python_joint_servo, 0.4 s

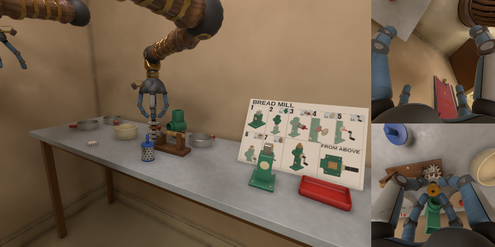R joints 11 87 -98 80 89 -82 29, 713 84 169, 0 0 -100, 75 66 0, 40, tips 0 -30 179, 30 0 179, 0 30 179, -29 0 179. L joints 8 98 77 122 -104 -96 -41, 279 678 389, 0 0 -100, 0 -100 0, 195, tips 0 110 179, 110 0 179, 0 -110 179, -110 0 179. Torso joints 405. Camera 77 -555 365, 79 55 -26, 58 -82 3
right.servo_j([0.191, 1.525, -1.711, 1.402, 1.545, -1.425, 0.498])
right.gripper.move(0.040)
right.move_thumb(0.000, -0.030, 0.179)
right.move_index(0.030, 0.000, 0.179)
right.move_middle(0.000, 0.030, 0.179)
right.move_ring(-0.029, 0.000, 0.179)
left.servo_j([0.137, 1.718, 1.344, 2.123, -1.813, -1.684, -0.719])
left.gripper.move(0.195)
left.move_thumb(0.000, 0.110, 0.179)
left.move_index(0.110, 0.000, 0.179)
left.move_middle(0.000, -0.110, 0.179)
left.move_ring(-0.110, 0.000, 0.179)
torso.move(0.405)

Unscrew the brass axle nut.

right.servo_j([0.191, 1.528, -1.713, 1.401, 1.551, -1.425, 1.267])
right.move_thumb(0.000, -0.029, 0.179)
right.move_index(0.029, 0.000, 0.179)
right.move_middle(0.000, 0.029, 0.179)
right.move_ring(-0.029, 0.001, 0.178)
left.servo_j([0.136, 1.720, 1.342, 2.122, -1.816, -1.685, -0.719])
torso.move(0.404)
